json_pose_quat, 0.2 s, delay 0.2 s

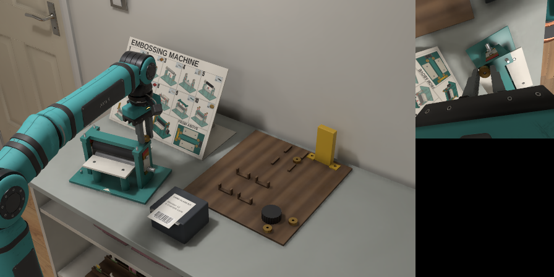R 580 -91 164, 0 0 -100, -92 39 0, 24. Base. Camera -660 -690 1117, 77 26 -58, 29 -96 -3
{"arm": {"position": [0.580, -0.091, 0.164], "rotation": [0.003, 0.551, -0.835, 0.001], "gripper": 0.024}, "base": [0.000, 0.000, 0.000]}

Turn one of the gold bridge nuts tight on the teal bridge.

{"arm": {"position": [0.579, -0.091, 0.164], "rotation": [0.002, 0.071, -0.997, 0.004], "gripper": 0.000}}
